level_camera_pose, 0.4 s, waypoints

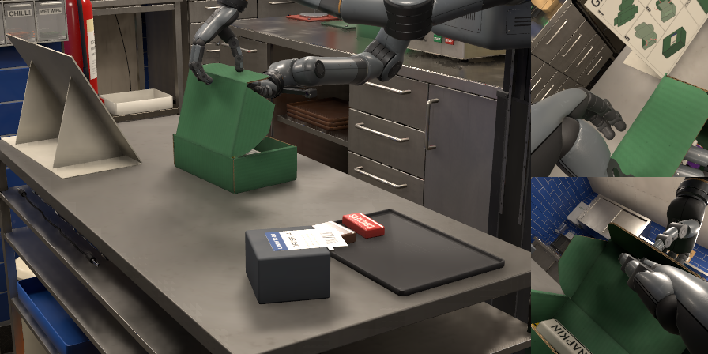R -53 446 1841, -39 69 -61, -35 -72 -60, 29, tips 58 103 74, 33 142 97, 6 155 97, -22 144 97. L -97 332 1800, 25 97 6, 93 -26 24, 57, tips 15 -8 124, 27 -81 125, 6 -82 125, -16 -81 121. Base. Camera 1404, 0 30 95, 100 1 0
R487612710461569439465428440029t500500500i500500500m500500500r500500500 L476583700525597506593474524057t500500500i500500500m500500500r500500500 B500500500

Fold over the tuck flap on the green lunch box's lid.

R482612710465570438466429439028m500498504 L473584698522597506593477528049t502495500i500499500m500500499
